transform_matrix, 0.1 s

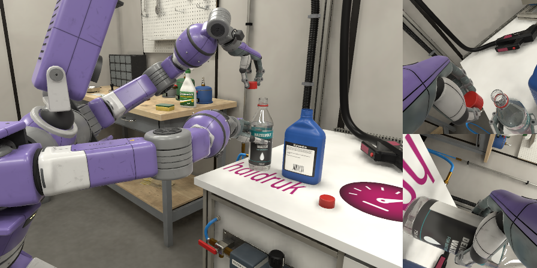R 641 328 106, 92 20 -34, -21 98 0, 64, tips 15 7 125, 21 86 126, 4 87 125, -13 86 122. L 607 350 290, 11 8 -99, -78 -61 -14, 26, tips 15 -26 124, 23 -67 125, 6 -67 125, -10 -43 56. Camera 465 -666 393, -2 96 -26, 100 2 0
right matrix: -0.332 -0.210 0.920 0.641 -0.076 0.978 0.196 0.328 -0.940 -0.004 -0.341 0.106; gripper: 0.064; thumb: 0.015 0.007 0.125; index: 0.021 0.086 0.126; middle: 0.004 0.087 0.125; ring: -0.013 0.086 0.122
left matrix: 0.614 -0.781 0.114 0.607 -0.790 -0.608 0.081 0.350 0.006 -0.140 -0.990 0.290; gripper: 0.026; thumb: 0.015 -0.026 0.124; index: 0.023 -0.067 0.125; middle: 0.006 -0.067 0.125; ring: -0.010 -0.043 0.056

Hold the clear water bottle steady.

right matrix: -0.332 -0.210 0.919 0.641 -0.074 0.978 0.197 0.328 -0.940 -0.002 -0.340 0.106; gripper: 0.049; thumb: 0.017 0.044 0.118; index: 0.020 0.066 0.123; middle: 0.004 0.075 0.124; ring: -0.012 0.081 0.122
left matrix: 0.614 -0.781 0.115 0.607 -0.790 -0.608 0.081 0.350 0.007 -0.140 -0.990 0.289; gripper: 0.011; thumb: 0.016 -0.050 0.116; index: 0.022 -0.057 0.122; middle: 0.006 -0.054 0.120; ring: -0.010 -0.042 0.056
